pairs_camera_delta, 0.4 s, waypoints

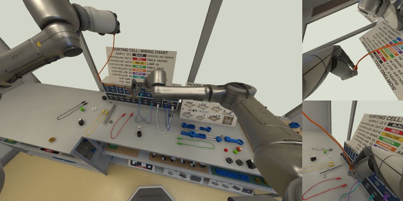R -118 -40 650, -43 69 58, -47 -72 51, 0, tips 17 40 134, 18 60 136, 7 48 68, -11 46 60. L -169 -315 452, -9 -47 88, -100 7 -6, 0, tips 17 -40 135, 17 -61 136, 7 -49 68, -12 -47 60. Base. Camera 1499, 0 -72 -70

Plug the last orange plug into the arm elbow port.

R: position x=+32 y=-26 z=-11 rotation rx=+13.7 ry=+1.4 rz=-11.3 grip=+1 thumb thumb_x=+4 thumb_y=+33 thumb_z=-16 index index_x=+6 index_y=-34 index_z=-18 middle middle_x=+0 middle_y=+0 middle_z=-1 ring ring_x=+0 ring_y=+0 ring_z=+0 | L: position x=-1 y=+51 z=+69 rotation rx=-7.3 ry=+4.9 rz=+2.1 thumb thumb_x=+5 thumb_y=-17 thumb_z=-6 index index_x=+3 index_y=+18 index_z=-7 middle middle_x=+0 middle_y=+0 middle_z=+0 ring ring_x=+0 ring_y=+0 ring_z=+0 | base forward=+0 left=+0 turn_left=+0.0
